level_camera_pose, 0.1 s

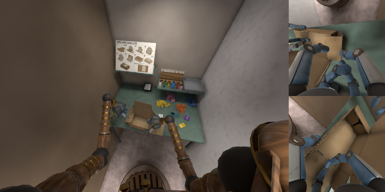R 37 928 463, -61 75 26, 29 -9 95, 134, tips 0 -80 178, -13 0 156, 5 74 179, -42 4 177. L -185 851 528, 41 91 4, -80 38 -47, 0, tips 0 25 179, 48 1 179, 0 26 113, -25 0 179. Base. Head -8 47. Camera 972, 0 74 67, 100 0 0
R509732366439575526529491595134t500500500i500500500m500500500r500500500 L454713382541591504420538453000t500500500i500500500m500500500r500500500 B500500500 E500500

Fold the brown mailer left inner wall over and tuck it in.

R509733366438574526528490596119t500505500m504486499r483503503 L448713383555584501428548450000m500499501
